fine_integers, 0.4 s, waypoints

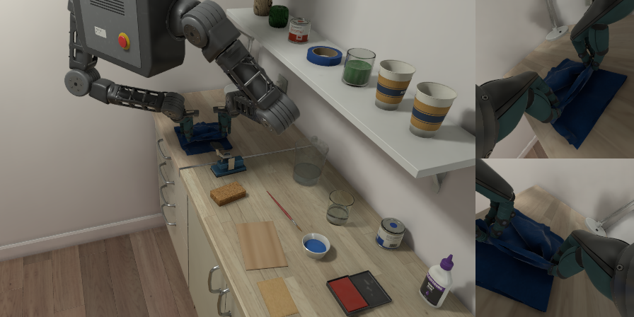R 341 -96 40, -5 1 -100, 60 80 -2, 0, tips 15 37 125, 21 50 126, 4 50 126, -13 47 122. L 221 -20 39, 5 -12 -99, -84 -54 2, 7, tips 15 -37 123, 21 -51 125, 4 -66 125, -13 -53 122. Base. Camera -846 -1006 958, 67 47 -57, 60 -80 6
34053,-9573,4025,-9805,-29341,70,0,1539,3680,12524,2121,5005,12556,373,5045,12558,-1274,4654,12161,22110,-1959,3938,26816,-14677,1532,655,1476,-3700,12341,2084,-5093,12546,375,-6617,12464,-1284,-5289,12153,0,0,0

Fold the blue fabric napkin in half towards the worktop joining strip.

33490,-10529,3250,-9801,-29344,62,53,1630,5205,12037,2012,4110,12223,412,4669,12382,-1273,4724,12160,21554,-2766,3167,26804,-14679,1526,0,1582,-4055,12238,2034,-4592,12356,378,-6623,12461,-1281,-5286,12151,0,0,0
